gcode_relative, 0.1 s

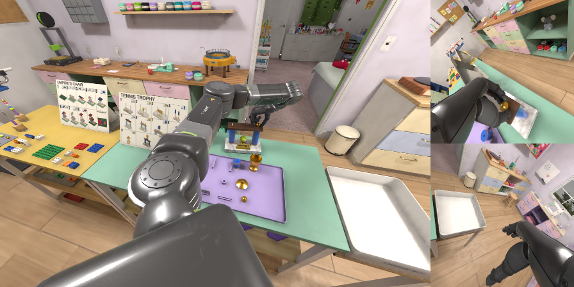R 457 -209 381, 0 0 -100, 100 0 0, 96, tips 15 -12 123, 21 106 124, 4 106 125, -13 107 122, -28 104 102. L 488 560 166, 0 1 -100, 46 -89 -1, 19, tips 16 -29 125, 23 -63 125, 6 -63 125, -9 -40 66, -22 -39 60. Base. Head 66 42. Camera 34 77 611, 29 67 -68, 91 -41 -2

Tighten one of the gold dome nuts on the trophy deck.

T2 G91 G1 X0.0 Y-0.2 Z-0.4 A-0.1 B-0.1 C-11.0 S0.5
T2 M100 (thumb) 0.7 -4.5 -2.3
T2 M100 (index) -0.5 2.4 -0.8
T2 M100 (middle) 0.0 2.0 -1.2
